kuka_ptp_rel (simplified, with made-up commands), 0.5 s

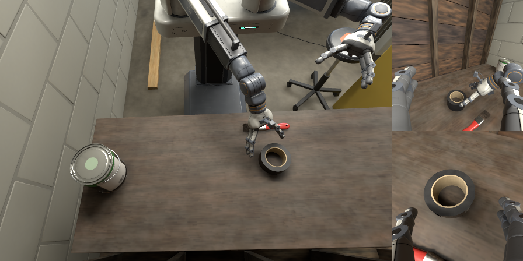R joints -27 81 121 -1 -42 90, 667 140 84, 57 28 -77, 45 -89 1, 126, tips 0 -75 146, 12 74 147, -12 74 147. L joints 48 90 4 84 -84 2, 531 337 327, 79 -60 -11, -60 -80 3, 126, tips 0 75 145, 12 -74 147, -12 -74 147. Torso joints 648. Camera 975 -96 885, -42 -3 -91, 2 100 -5

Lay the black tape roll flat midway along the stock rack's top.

R: PTP_REL {A1 -0.92, A2 -3.23, A3 50.2, A4 0.58, A5 3.23, A6 -0.66}
